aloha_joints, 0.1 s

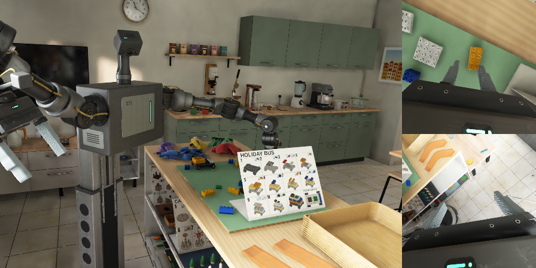R joints -6 122 2 66 -65 54 67, 457 -672 490, 49 27 -83, 40 -91 -6, 110. L joints 79 50 -96 51 -67 -13 -28, 593 615 76, 13 28 -95, 87 -49 -3, 43. Torso joints 835. Base. Camera 975 -1013 702, -45 85 -26, 88 48 5
[1.372, 0.866, -1.673, 0.892, -1.174, -0.227, -0.485, 0.39, -0.104, 2.136, 0.027, 1.156, -1.128, 0.947, 1.177, 1.00, 0.835, 0.000, 0.000, 0.000]

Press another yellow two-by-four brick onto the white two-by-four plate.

[1.343, 0.793, -1.676, 0.754, -1.127, -0.214, -0.476, 0.39, -0.103, 2.136, 0.026, 1.157, -1.129, 0.948, 1.176, 1.00, 0.835, 0.000, 0.000, 0.000]
